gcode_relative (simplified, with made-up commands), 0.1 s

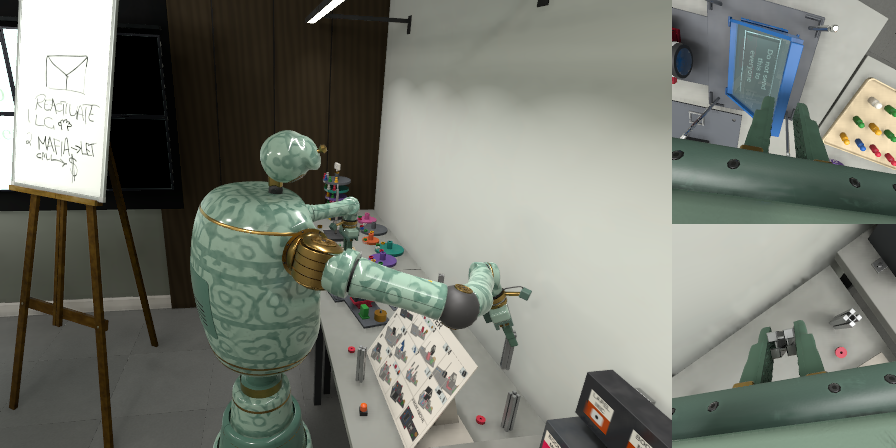R 606 -381 226, 37 -34 -86, -68 -73 0, 22. L 566 443 165, -2 0 -100, 17 99 0, 22. Base. Camera -351 -989 919, 48 81 -35, 87 -50 4

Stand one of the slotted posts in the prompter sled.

T1 G91 G1 X-4.4 Y18.5 Z12.3 A0.0 B0.0 C0.6 S0.0
